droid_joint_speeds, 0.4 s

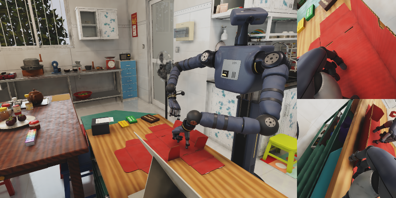R joints 20 76 -56 123 81 -36 -55, 356 -244 781, 20 -3 -98, 10 99 -1, 72, tips 15 -13 123, 15 106 124, 6 44 74, -10 40 66, -21 39 60. L joints 36 22 -49 86 67 -71 -48, 492 34 755, -1 2 -100, -5 100 2, 37, tips 15 -10 123, 15 -82 121, 6 -44 73, -10 -40 65, -22 -39 59. Torso joints 679. Base. Camera 1054 768 1299, -42 -86 -29, -89 45 -3

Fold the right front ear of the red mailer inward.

[0.01, -0.02, 0.00, -0.02, 0.01, -0.02, -0.01, 0.25, 0.000, 0.000, 0.000, 0.000, 0.000, 0.000, 0.000, 0.000, 0.000, 0.000, 0.000, 0.000, 0.000, 0.000, 0.000, -0.04, 0.01, 0.00, -0.08, 0.02, 0.06, -0.10, 0.73, 0.001, -0.023, -0.001, 0.003, 0.023, -0.002, 0.000, 0.000, -0.008, 0.002, -0.001, -0.008, 0.002, 0.000, -0.009, -0.002, 0.000, 0.000, 0.000]
